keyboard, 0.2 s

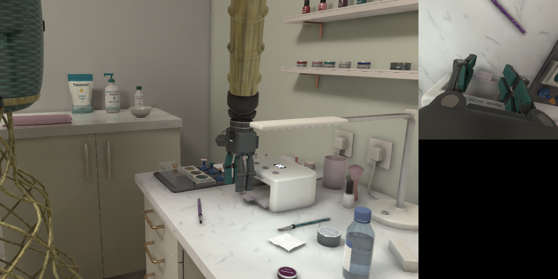R 85 328 944, -3 100 -1, -41 0 91, 58. Camera 394, 0 22 98, 100 -1 0

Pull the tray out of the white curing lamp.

> d6 f17 w3 k1 j2
